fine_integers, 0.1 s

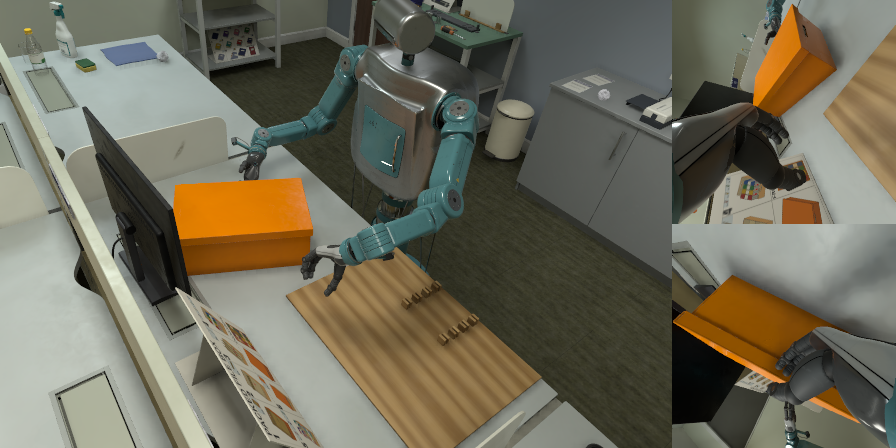R 553 -205 906, 68 60 43, 19 42 -89, 23, tips 15 28 125, 21 66 125, 4 66 125. L 646 352 952, 39 1 -92, -7 100 -2, 55, tips 15 -12 124, 21 -82 125, 4 -82 125. Base. Camera 1168 1003 1862, -50 -58 -65, -79 61 7
55316,-20489,90618,-9995,5655,-5895,2286,1520,2790,12461,2098,6579,12536,404,6573,12526,64567,35184,95242,-1054,27338,-27,5489,1491,-1182,12414,2115,-8152,12508,441,-8190,12515,0,0,0

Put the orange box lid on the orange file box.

54466,-21784,91388,-10242,5651,-5945,2235,1515,2871,12423,2103,6593,12542,403,6534,12549,64559,35172,95252,-1054,27337,-24,5534,1474,-1195,12414,2113,-8100,12511,445,-8168,12517,7,-6,-1
